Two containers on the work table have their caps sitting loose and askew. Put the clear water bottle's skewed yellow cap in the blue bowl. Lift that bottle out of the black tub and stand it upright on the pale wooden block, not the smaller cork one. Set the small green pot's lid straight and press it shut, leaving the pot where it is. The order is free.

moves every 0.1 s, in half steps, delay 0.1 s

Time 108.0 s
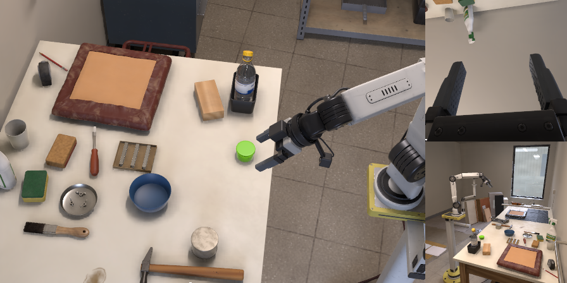C553 R531776448431572503492496400068

hold
R501504513500504500500
R502512532499508498500
R504522557497514497500
R506532582495520495500
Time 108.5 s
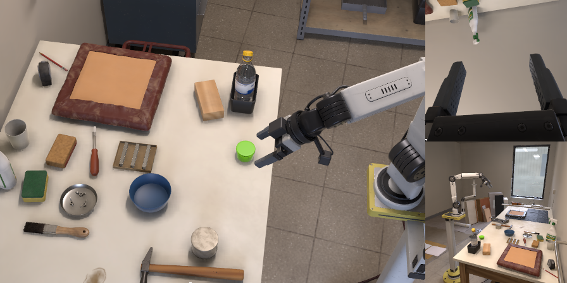C553 R532778452432573505488496401068

R508536599495526495500
R508540607495530495497
R507542611495532495500
R507542611493532494497
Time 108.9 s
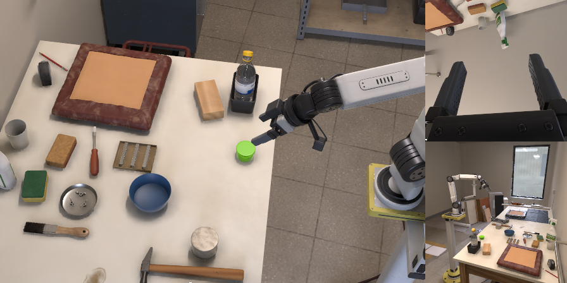C553 R533786474437576515469493405065

R509542610493532494500
R509542610495532495500
R507542609495532497500
R507542609493532496500
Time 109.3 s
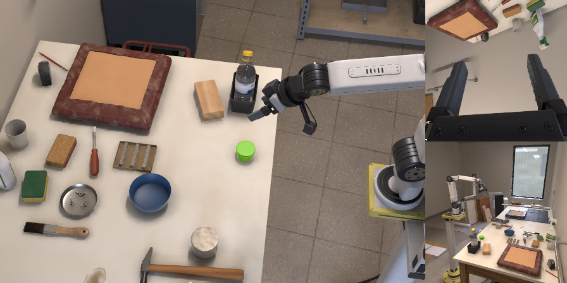C553 R535795497445579525447490416064

R509540610493530496500
R509540610493530496497
R508542607492530498500
R508542607494530499500
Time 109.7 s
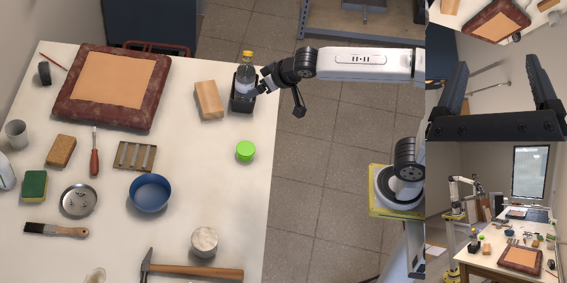C553 R536803520453582532430487430061

R508542607494528499500
R507540609492526498500
R507540609492526498500
R508540607494524500497
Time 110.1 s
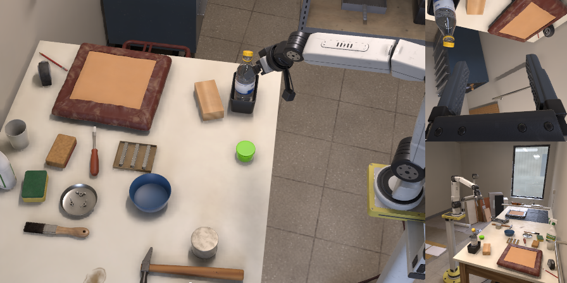C553 R538812543461585535417484447061

R508542605494522500500
R508540607492522500500
R506542607492522500500
R506542607492520500500
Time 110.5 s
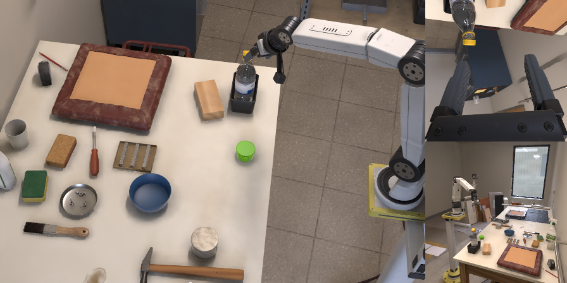C553 R540821566467587536409481462058

R504546604492518500500
R501552599491516502495
R496562588493514502500
R490568572494510500500
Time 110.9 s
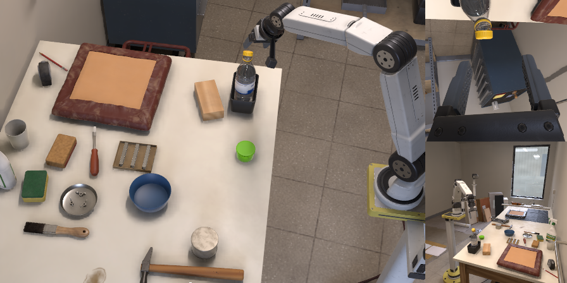C553 R540832588471589534405479476053

R487560550496506501500
R489546528498502501500
R493528513
hold
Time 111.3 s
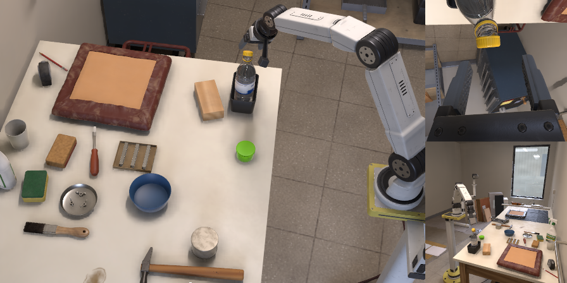C553 R538843597472590532405477480053

R498500500500500500500
hold
R500500500
R501504502500502500497
R507514506
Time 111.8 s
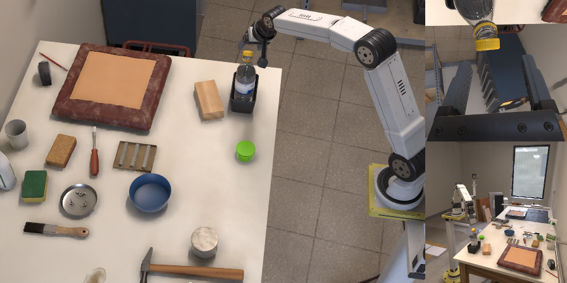C553 R538844597472590532405477480053

R510526509498504501497
R503536513498504501500
R492538515
R489532512
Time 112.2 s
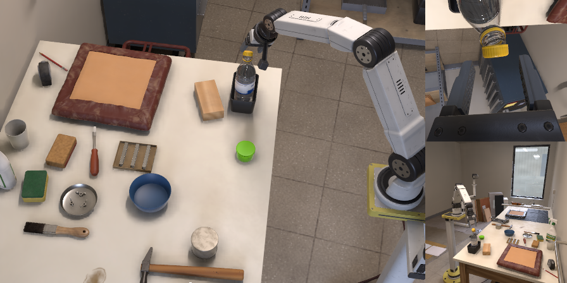C553 R539849599472590532404477482047

R492524506
R495512503
hold
hold
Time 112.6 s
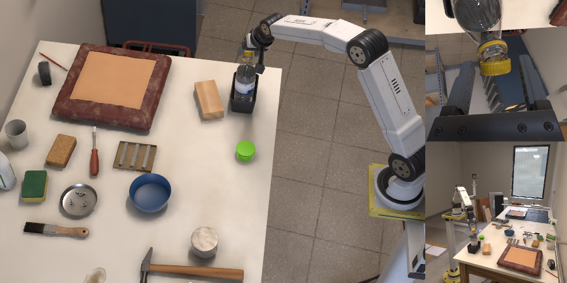C553 R537854601472590532404477482047

R500500500500500500460
R500500500500500500460
R500500500500500500468
hold
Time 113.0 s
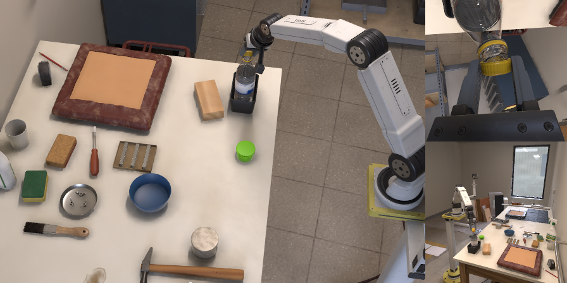C553 R537854601472590532404477482031

hold
hold
R501484504
R499466506
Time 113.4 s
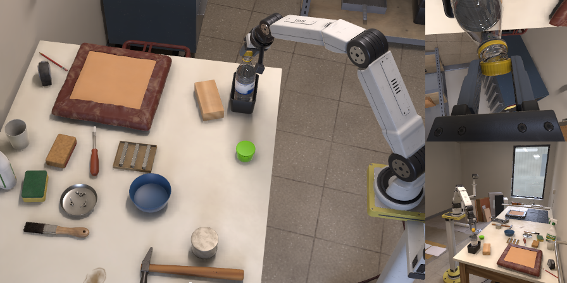C553 R537854601472590532404477482030

R489452493500498500500
R476450473500494500500
R457468443500488502500
R442490421500484502500
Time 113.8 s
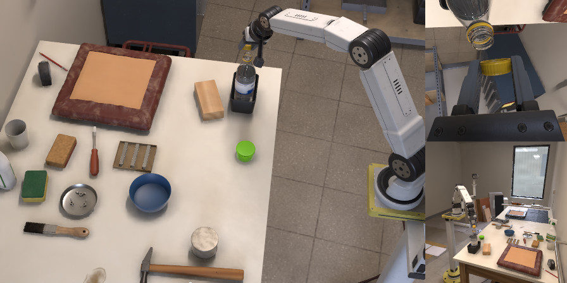C553 R535846600471590532405476481030

R434504411500480500500
R433506408500480500500
R433508408500480502500
R433508408500480502500
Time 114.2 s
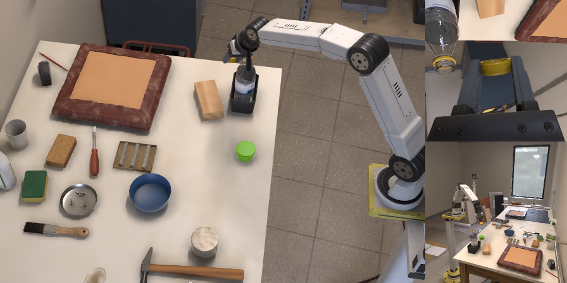C553 R521844581467590528408476468030

R433508408500478502500
R435512409500478500500
R435516409500480500500
R434520411500480502500
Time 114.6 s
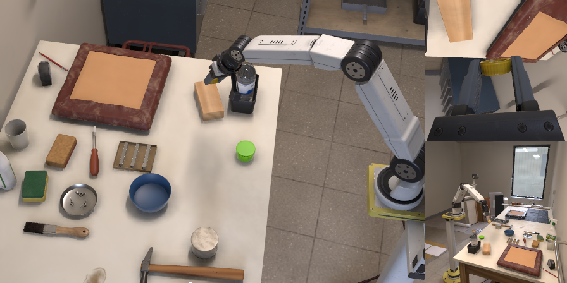C553 R507846562462590522414475454030

R436526411500482502500
R438532412500482502500
R437538414500482502500
R439546416500482502500
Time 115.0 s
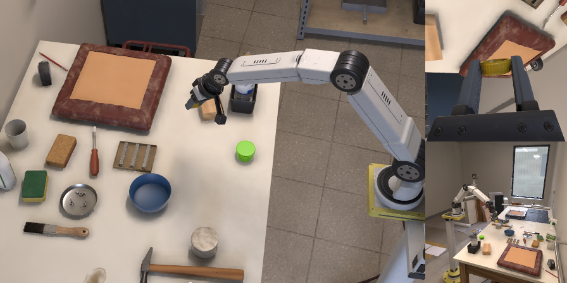C553 R494852543459590517422475443030

R442554421500484500500
R445560424500484500500
R449566427500486502500
R449570427500486502500
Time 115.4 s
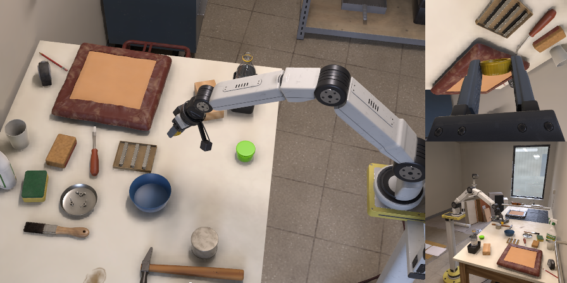C553 R483861528457589512428475435030

R448570429500486502500
R451570432500488502500
R456568437500490502500
R461562444500490500500
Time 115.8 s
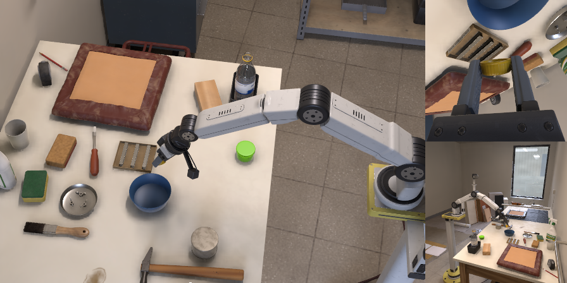C553 R470878511455589507436474427030

R469548459
R482530475500496502500
R491514487
hold
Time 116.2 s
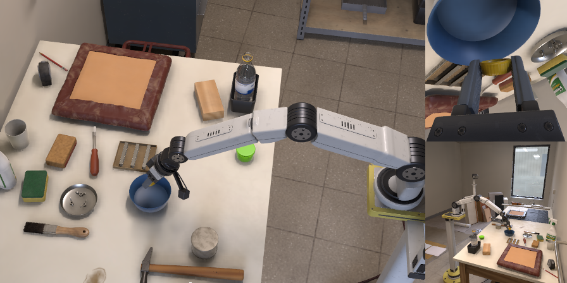C553 R464888502455589505440474425030

hold
hold
R500514500
R500530500
